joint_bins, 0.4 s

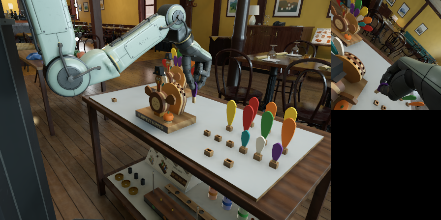R joints -33 -1 121 1 -83 -10, 463 271 195, 6 -6 -100, 75 66 0, 1, tips 20 46 148, 31 65 150, 8 66 149, -13 52 68. Torso joints 698. Base. Camera 370 -538 420, -2 93 -38, 100 2 1

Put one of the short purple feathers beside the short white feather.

75 137 148 87 98 165 0 128 128 128 128 128 128 128 128 128 128 128 128 128 128 128 128
